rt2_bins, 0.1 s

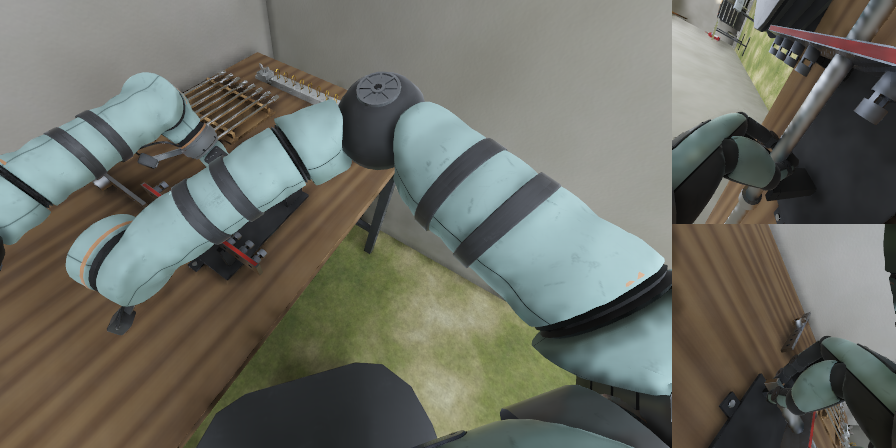R 435 182 87, 26 -19 -95, 73 68 6, 0, tips 13 34 104, 17 46 105, 2 46 106. L 555 55 68, 22 -14 -97, 72 69 6, 0, tips 10 -42 101, 17 -44 104, 2 -41 102. Base. Camera 162 -19 509, 52 -18 -84, -25 -97 5

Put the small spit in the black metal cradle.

0 128 128 126 128 128 128 255 128 128 128 128 128 128 128 128 128 128 128 126 128 128 128 255 128 128 128 128 128 128 128 129 128 128 128 128
